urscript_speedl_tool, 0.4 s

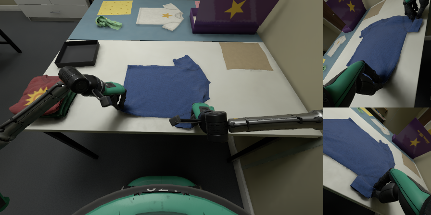R 130 499 252, 0 100 3, 9 -3 100, 0, tips 14 38 125, 21 51 126, 4 50 125, -13 47 121, -27 48 109. L -174 478 313, -9 99 -10, -63 -13 -76, 0, tips 16 -38 125, 22 -50 125, 8 -48 126, -13 -47 122, -27 -49 110. Base. Head 0 51. Camera 1296, 0 84 54, 100 0 0

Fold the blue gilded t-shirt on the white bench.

speedl(in_tool([-0.003, 0.003, -0.010, 0.00, 0.00, 0.00]), a=5) # right
rq_move(255) # right
set_thumb([0.000, 0.000, 0.000]) # right
set_index([0.000, 0.000, 0.000]) # right
set_middle([0.000, 0.000, 0.000]) # right
set_ring([0.000, 0.000, 0.000]) # right
set_little([0.000, 0.000, 0.000]) # right
speedl(in_tool([-0.002, -0.001, -0.002, 0.00, 0.00, -0.02]), a=5) # left
rq_move(255) # left
set_thumb([0.000, 0.000, 0.000]) # left
set_index([0.000, 0.000, 0.000]) # left
set_middle([0.000, 0.000, 0.000]) # left
set_ring([0.000, 0.000, 0.000]) # left
set_little([0.000, 0.000, 0.000]) # left
set_base([0.000, 0.000, 0.000])
set_head([0.00, 0.00])
